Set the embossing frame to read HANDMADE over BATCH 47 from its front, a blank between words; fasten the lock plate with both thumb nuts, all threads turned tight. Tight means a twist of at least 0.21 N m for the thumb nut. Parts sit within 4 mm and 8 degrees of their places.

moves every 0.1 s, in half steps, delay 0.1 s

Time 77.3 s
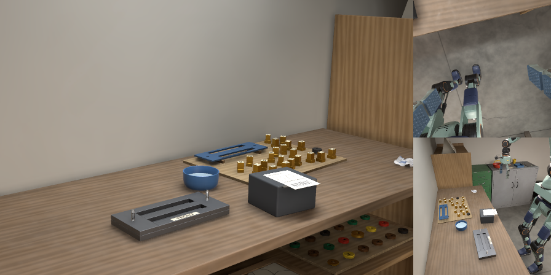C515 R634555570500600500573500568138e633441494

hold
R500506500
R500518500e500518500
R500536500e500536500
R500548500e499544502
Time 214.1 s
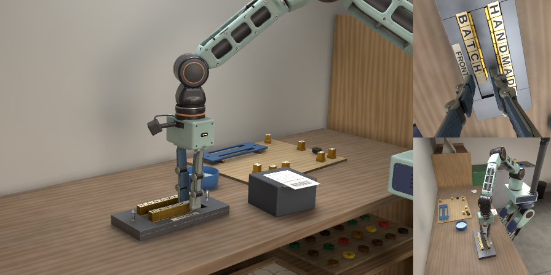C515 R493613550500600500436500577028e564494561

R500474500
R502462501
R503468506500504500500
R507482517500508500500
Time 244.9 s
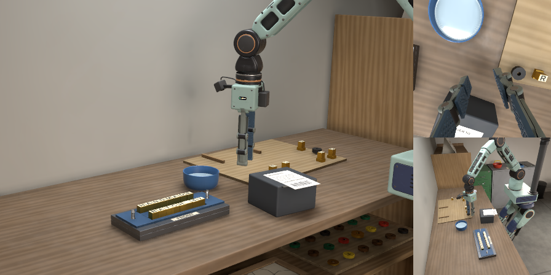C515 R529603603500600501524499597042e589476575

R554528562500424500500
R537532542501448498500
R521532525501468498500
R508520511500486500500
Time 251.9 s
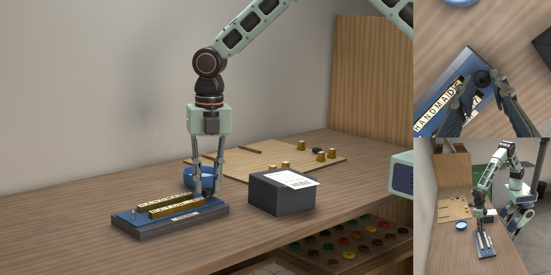C515 R503610566500600499600500504028e569485549

R498498504503608499500e495504470
R498496504503600499500
R498496504503584499500
R498496504502548501500
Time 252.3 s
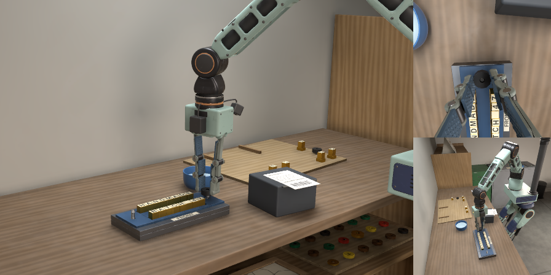C515 R503610566500600500579500439028e568486543

R498496504502516501500
hold
hold
R500500500500500500500
hold
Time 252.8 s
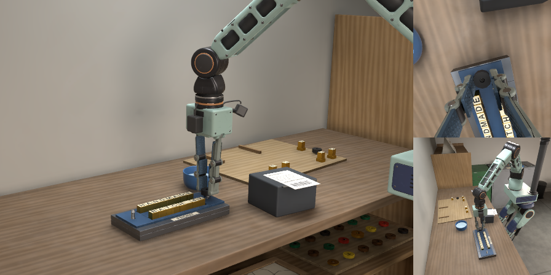C515 R503610566500600500564500423028e567487540

hold
hold
R500500500500498500510
R500500500500498500506
R500500500500500500500
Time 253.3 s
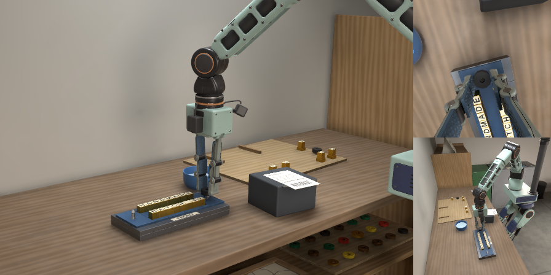C515 R503610566500600500564500423032e567487540

hold
R500498500500486500500
R499496502500450500500
R498494504500418500500
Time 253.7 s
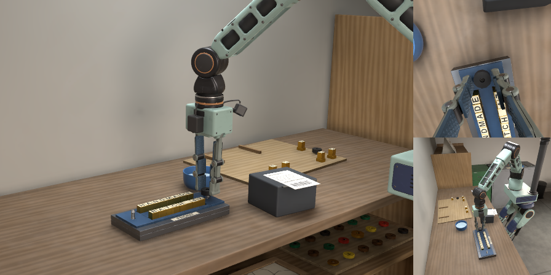C515 R503610566500600500567500426034e568486541

R499496502500396500500
R500500500500386500500
R501500498500382500500
R500500500500382500500
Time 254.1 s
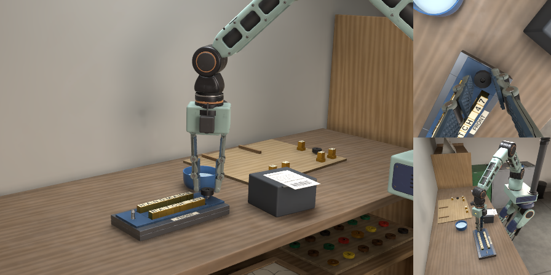C515 R503609566500600500600500501034e569485548

R500500500500384500500
R500500500498382499500
R500500500499382497500
R500502500500380500500
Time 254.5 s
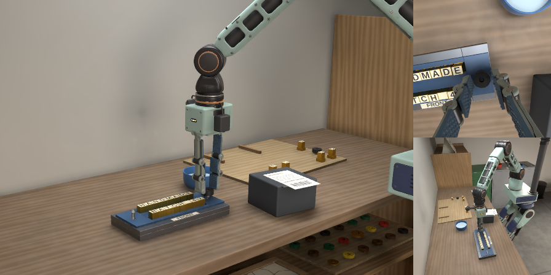C515 R503609566500600500571500571034e571485556

R501502498500380500500
R502500501498380499500
R500500500498382499500
R500500500500384500500
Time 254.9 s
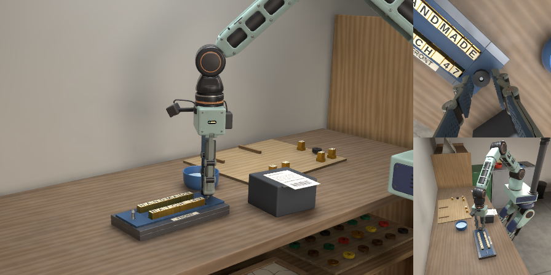C515 R503609566500600500477500597034e572486564

R501500498500382500500
R500500500500380500500
R500502500498384499500
R501502498498384499500
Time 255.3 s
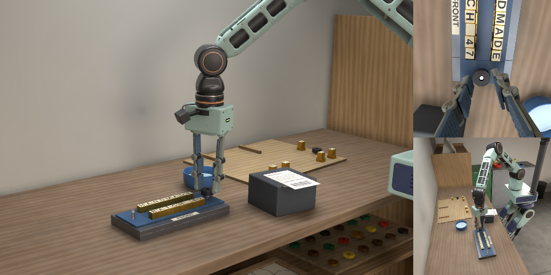C515 R503609566500600500410500543034e574488572

R500500500500380500500
R500500500500386500500
R500502500500396500500
R500504500498422499485
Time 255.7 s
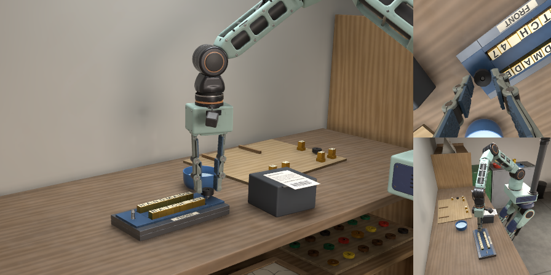C515 R503609566500600501409501459034e575492580

R500502500498458499500
hold
hold
hold
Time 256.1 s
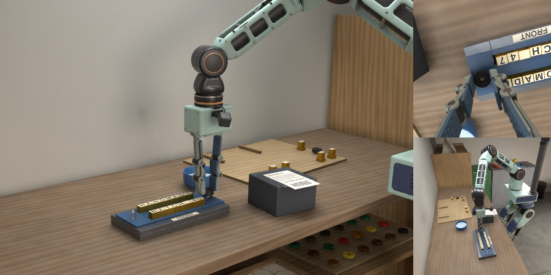C515 R503610566500600500423500436028e575495584

hold
R502500501500514500500
R502500501502548501500
R502500501502582501500
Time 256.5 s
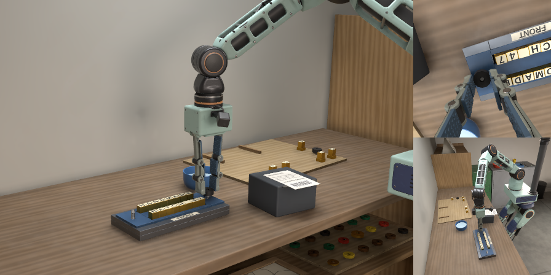C515 R503610566500600500421500439028e575494583

R502500501500606500500
R502500501500618500500
R502500501503620499500
R502500501503620499500
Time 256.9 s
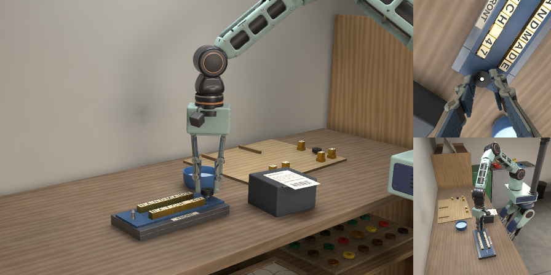C515 R503610566500600500402500518028e574491577

R502500501503620499500
R500500500501618498500
R500500500503620499500
R500500500503620499500
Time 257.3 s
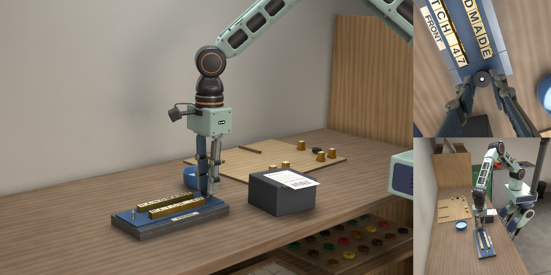C515 R503610566500600500443500582028e573487568

R500500500500620500500
R500500500502620501500
R500500500503618499500
R499500502501618498500
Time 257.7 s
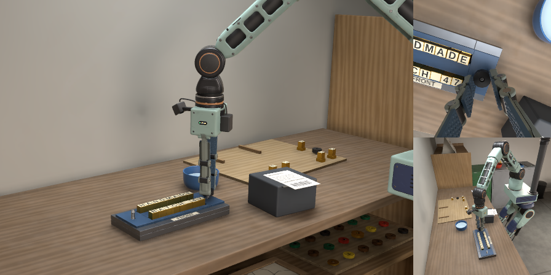C515 R503610566500600500540500592028e571485560

R499500502502618501500
R500500500503616499500
R499500502503618499500
R502498501502620501500
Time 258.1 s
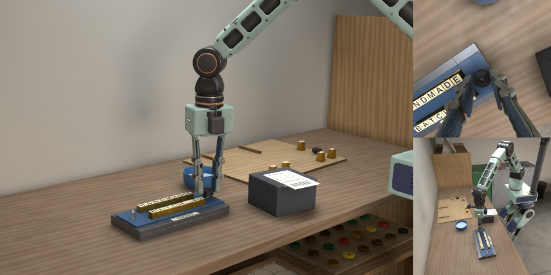C515 R503610566500600500596500527028e570485551

R502498501503620499500
R500498500503616499500
R502498501502602501500
R502498501502580501500
